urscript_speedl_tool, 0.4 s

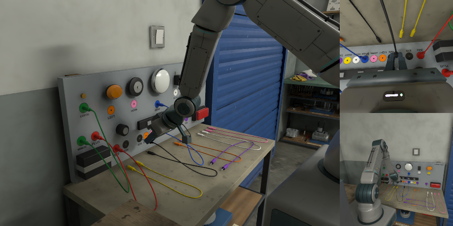R -74 347 831, -57 71 41, -59 0 -81, 10. Base. Camera 453, 0 29 96, 100 0 0

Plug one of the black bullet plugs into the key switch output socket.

speedl(in_tool([-0.061, 0.048, -0.043, 0.05, 0.00, 0.05]), a=5)
rq_move(255)
set_base([0.000, 0.000, 0.000])
